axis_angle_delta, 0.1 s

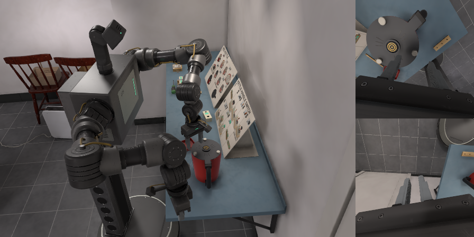R 449 -485 341, -1 0 -100, -48 87 0, 19. L 430 -36 253, 0 0 -100, -70 -71 0, 60. Base. Camera 623 -1080 1219, -19 77 -61, 98 19 -7

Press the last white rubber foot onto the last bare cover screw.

right position: 0.0 0.0 0.0
left position: 0.0 0.0 3.8; rotation: 0.56 0.82 0.11 0.2
base: 0.0 0.0 0.0
